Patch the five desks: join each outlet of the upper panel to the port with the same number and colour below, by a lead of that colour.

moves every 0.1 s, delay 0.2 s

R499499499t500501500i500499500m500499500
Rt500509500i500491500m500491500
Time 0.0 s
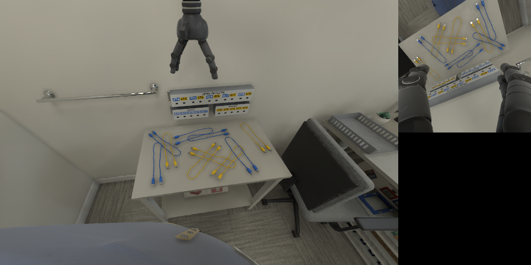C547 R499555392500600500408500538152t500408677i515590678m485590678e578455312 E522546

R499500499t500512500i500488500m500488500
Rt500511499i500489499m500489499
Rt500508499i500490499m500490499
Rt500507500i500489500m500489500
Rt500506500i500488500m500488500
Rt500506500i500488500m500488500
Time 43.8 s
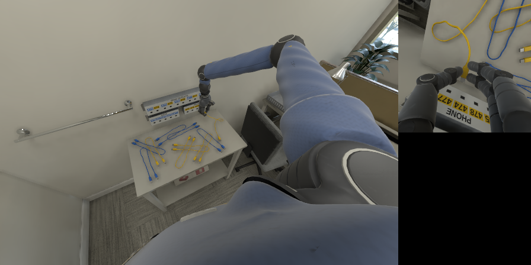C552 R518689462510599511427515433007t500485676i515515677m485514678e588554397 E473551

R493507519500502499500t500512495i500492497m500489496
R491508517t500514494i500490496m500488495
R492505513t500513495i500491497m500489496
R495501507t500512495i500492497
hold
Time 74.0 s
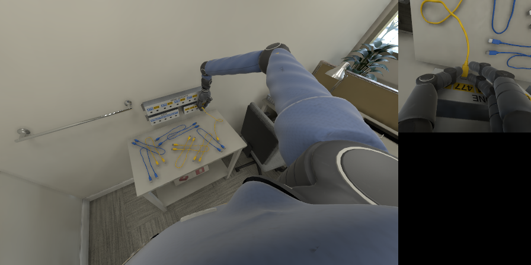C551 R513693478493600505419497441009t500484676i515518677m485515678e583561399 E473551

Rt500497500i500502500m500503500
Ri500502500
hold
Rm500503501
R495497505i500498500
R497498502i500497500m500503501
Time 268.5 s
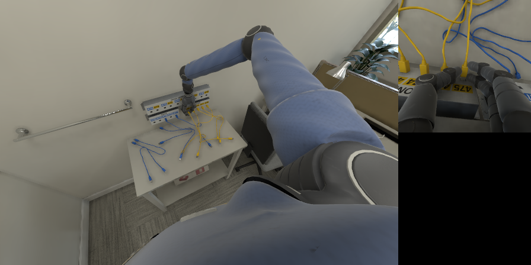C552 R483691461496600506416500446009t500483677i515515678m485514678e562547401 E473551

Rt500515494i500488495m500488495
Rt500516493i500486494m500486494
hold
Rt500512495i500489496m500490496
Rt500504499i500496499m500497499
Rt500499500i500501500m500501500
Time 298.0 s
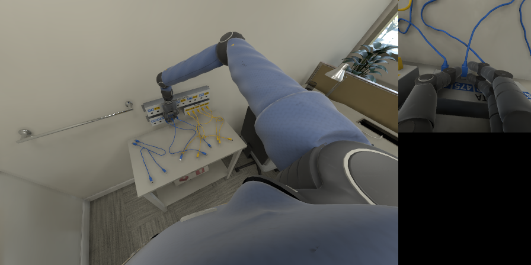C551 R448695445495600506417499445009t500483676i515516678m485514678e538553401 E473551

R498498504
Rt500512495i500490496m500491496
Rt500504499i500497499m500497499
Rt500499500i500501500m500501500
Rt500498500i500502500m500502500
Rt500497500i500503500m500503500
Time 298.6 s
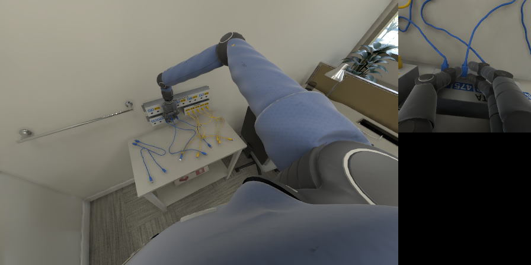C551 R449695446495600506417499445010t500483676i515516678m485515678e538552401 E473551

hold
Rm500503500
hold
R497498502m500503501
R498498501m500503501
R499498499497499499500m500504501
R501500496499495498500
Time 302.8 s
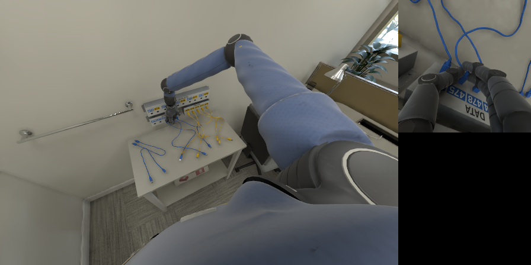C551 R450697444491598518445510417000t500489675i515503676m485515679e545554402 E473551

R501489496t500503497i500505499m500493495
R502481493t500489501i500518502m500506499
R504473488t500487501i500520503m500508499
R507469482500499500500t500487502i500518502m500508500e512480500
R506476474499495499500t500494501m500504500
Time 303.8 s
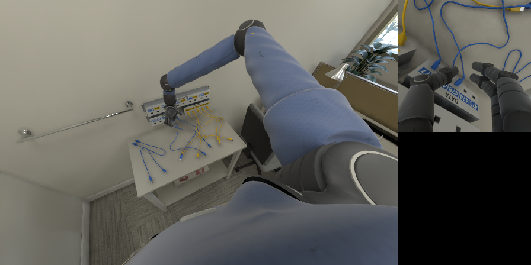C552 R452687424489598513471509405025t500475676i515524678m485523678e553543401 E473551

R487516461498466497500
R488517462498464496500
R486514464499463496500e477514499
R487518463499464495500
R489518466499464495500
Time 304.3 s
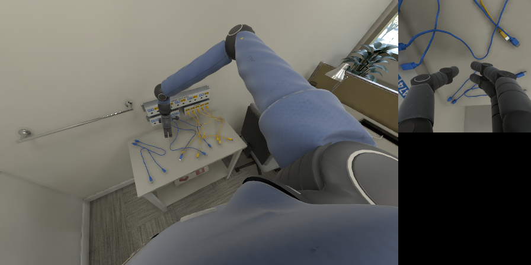C552 R445695404491600502536506407024t500476677i515522678m485523678e543548401 E473551

R488516470500464496500
R488521469501468497500
R489524468501473497500e476528495
R492521475501480497500e487535496
R496516485501485498500e495531497
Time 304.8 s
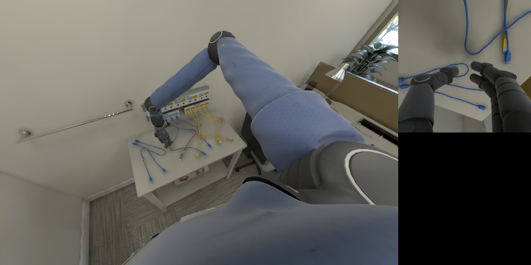C552 R439707387498600499583501444024t500476677i515522678m485523678e527555398 E473551

R497508493501492500500e497518498
Re501508500
hold
R500498498500500500500
R499499499
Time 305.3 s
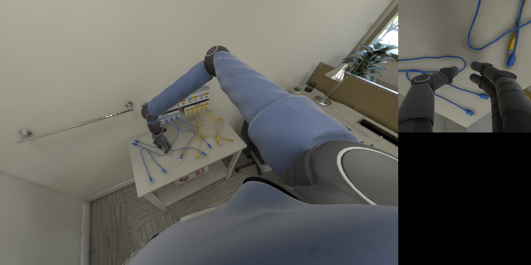C552 R438712383500600500590500456024t500476677i515522678m485523678e525562398 E473551

R498508500
R498516500
R498520500
R498520499
R499518499
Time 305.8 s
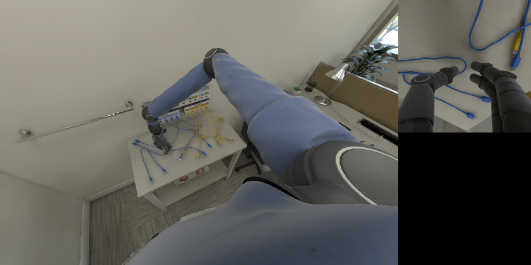C552 R437718384500600500590500456024t500476677i515522678m485523678e524567397 E473551

R500515499
R500509499
hold
hold
Rt500504500i500495500m500496500
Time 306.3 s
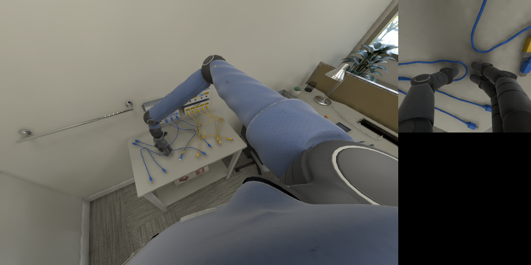C552 R437724384500600500590500456024t500476676i515522678m485523678e522571396 E473551

R500502499
R500501499m500496500
Rt500504500i500496500m500496500
Rt500504500m500496500
Rt500501500i500501500m500500501
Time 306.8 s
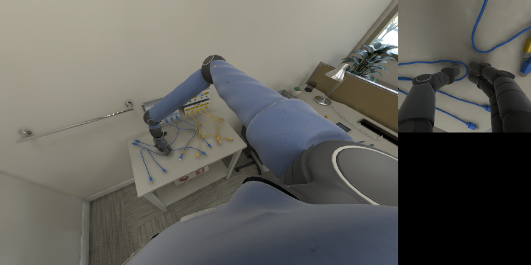C552 R437724384500600500590500456016t500480676i515518678m485519678e523571396 E473551

Rt500502499i500498499m500498499
Rt500505498i500496499m500496499
Rt500507497i500494498m500495498
Rt500506498i500495499
hold
hold
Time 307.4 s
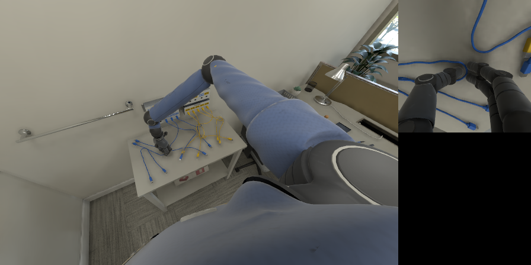C552 R437724384500600500590500456002t500487674i515512676m485513676e523571396 E473551

R503499495i500499500m500498500
R510499490t500501500
R516499485
R519499482i500499500
R516499483t500495503i500505502m500505502e510498502
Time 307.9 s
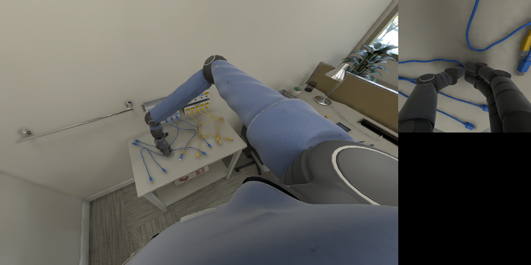C552 R441724381500600500590500456000t500489673i515510676m485510676e526571397 E473551

R508499491e502500500
Rt500495503m500505502
Rt500496502i500503501
R499499499500500500500
Rt500495502i500502501m500502501
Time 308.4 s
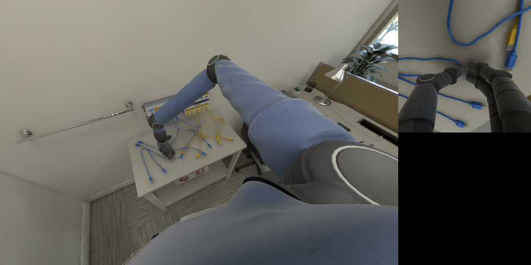C552 R445725377500600500590500456005t500486675i515514677m485514677e528571397 E473551

Rt500495502
Rt500495502
R500500499
Rt500496502
R500501499m500499500
R501502498m500499500
R507502493
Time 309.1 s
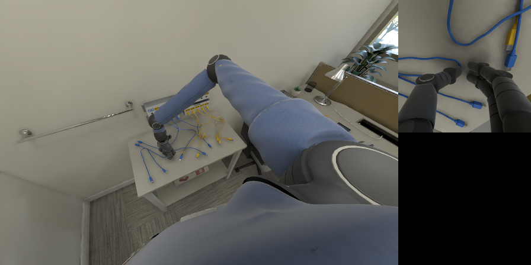C552 R445724377499600500590501456009t500484677i515515678m485515678e528571397 E473551

R513502487
R519503482
R521503480t500501500m500501500
R522503480t500503499
R520503481
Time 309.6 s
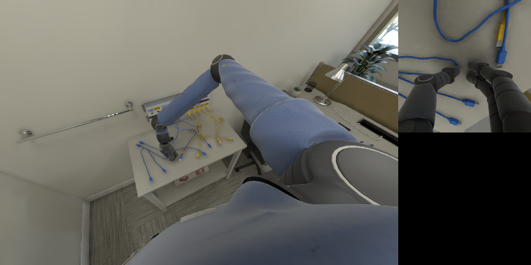C552 R452724371499600501590502456013t500479678i515515678m485515678e534571398 E473551

R517501483t500504499e507500501
R512497487t500504499e504497501
R504491494t500504499
R496484499
R491476503t500501500
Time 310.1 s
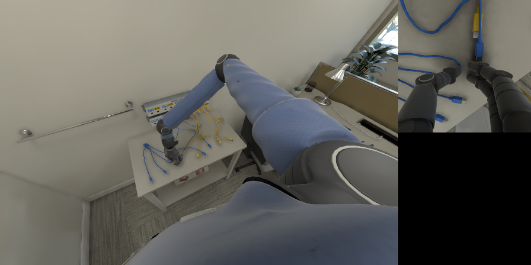C552 R459723364499600500590501456009t500483677i515515678m485515678e538570399 E473551

R490472504t500499500
R490473504t500499500
R492478503
R496487500
hold
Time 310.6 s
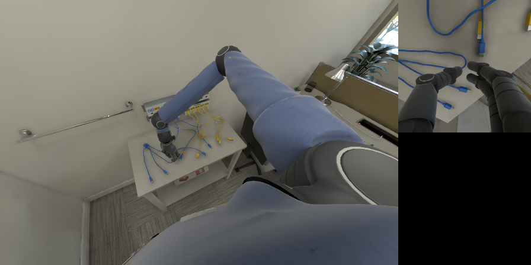C552 R454711367499600500590501456009t500483677i515515678m485515678e537562400 E473551

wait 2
R499499499
R498499499500501500500t500495500i500505500m500505500
R493499502500506499500t500493500i500507500m500507500
R488500505499512498500
R480501508497519497500e485508497
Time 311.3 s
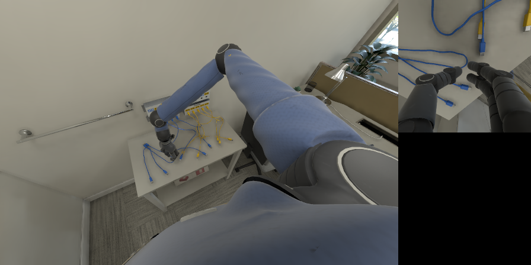C552 R454710367500600500589500455014t500481677i515517678m485517678e536562400 E473551

R474502511496525497500e482511496
R469501513496530497500
R467502515495533497500
R465501516495534497500
R465502516494534498500
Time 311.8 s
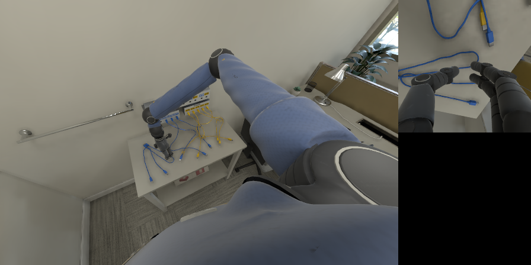C552 R441711373503600493562492422023t500476677i515522678m485522678e528569397 E473551

R466501516494534499500
R467502515494534500500
R470502514495532501500e497520495
R474502512496527502500
R480500508497521502500
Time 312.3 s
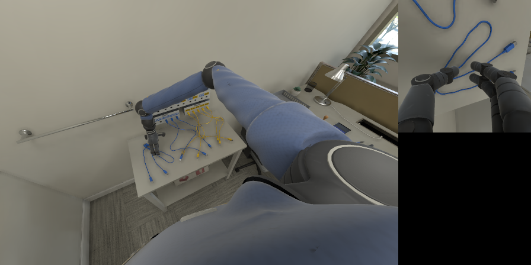C552 R423712381498598480504480402023t500476677i515522678m485522678e523580394 E473551

R485501505499514502500
R493509502500507501500
R498517499
R500519499
R499516499
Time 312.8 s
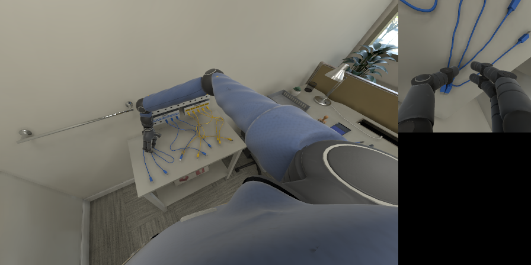C552 R415716385490597477477476406023t500476677i515522678m485522678e522587393 E473551

R500515498
R502513499
R509508502
R517505504t500497501
R523504506t500494502
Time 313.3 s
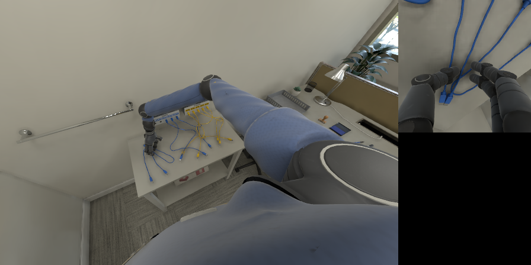C552 R416724385489597478477476406020t500479675i515522678m485522678e522591391 E473551

R524503507t500492503e519500504
R525503507t500490504e520499504
R525503507t500489504e520499504
R526503507t500487505e520501503
R524501507t500486505e519499503
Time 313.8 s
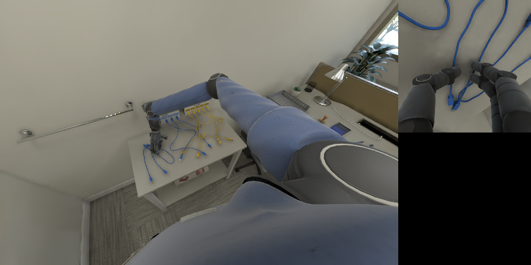C552 R426724389489597478477476406017t500482674i515522678m485522678e532589394 E473551

R519495505t500485505e515496503
R510489503t500486504e508493503
R499485503502496499500t500489503
R487485505504491498500t500501500
R477487508507486497500t500507498
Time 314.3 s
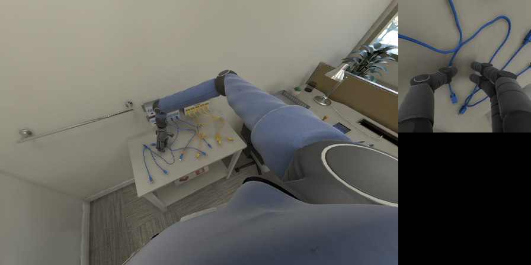C552 R435721392489597478478476405031t500469679i515522678m485522678e538585396 E473551

R471490510510482496500t500508497
R470492511511481497500t500506498
R470492511511481498500
R475493510510483499500
R481494508508487499500
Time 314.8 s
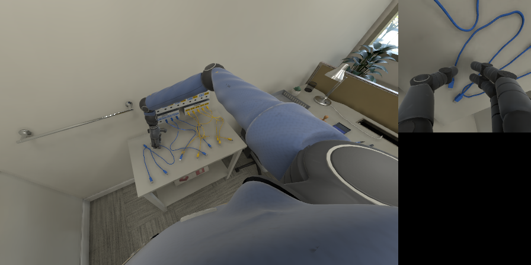C552 R423716398498600491505491401024t500475677i515522678m485522678e517577393 E473551

R490496504504493500500
hold
R500498499501500500500
hold
hold
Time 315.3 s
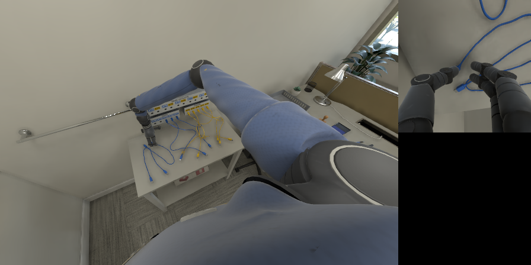C552 R416714402500600499521499402023t500476677i515522678m485522678e510574392 E473551

R500499499
R499499499500501500500
R495499502500506500500
R491498505500511500500
R487498507500516500500
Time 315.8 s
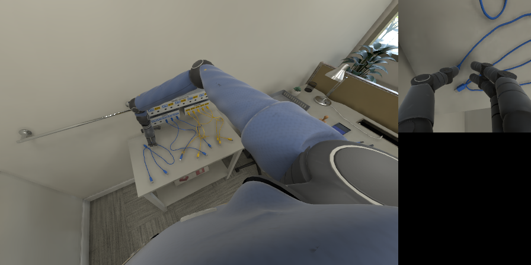C552 R415714402500600500518500402023t500476677i515522678m485522678e509575391 E473551

R485498507500519500500
R486499506500517500500
R489500506501512500500e485506493
R494500503501506500500
hold
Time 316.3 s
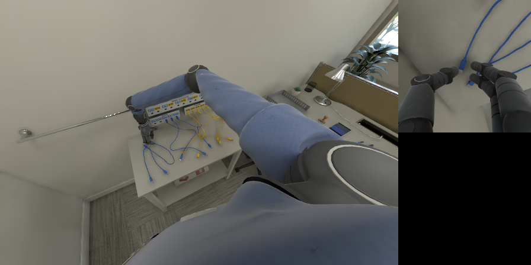C552 R409714406500600499489499401023t500476677i515522678m485522678e504579388 E473551

hold
R500498499
R500500499500501500500m500499500
R501508498500506500500t500504499i500497499m500497499
R503516498500510500500t500501500i500499500m500499500
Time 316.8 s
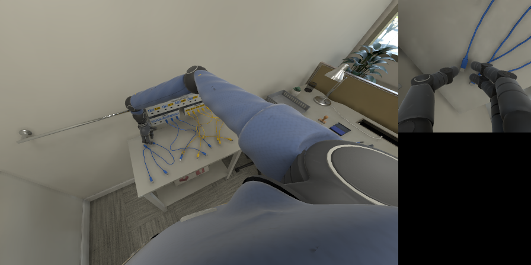C552 R408715406500600500487500401023t500476677i515522678m485522678e503579388 E473551

R503518498500509500500t500503499i500497499m500498499
R502516499501506500500t500499500i500501500m500501500
R501514498501503500500t500503499i500498499m500498499
R500513498t500506498i500496499m500495499
R500506499t500508498i500494499m500494499
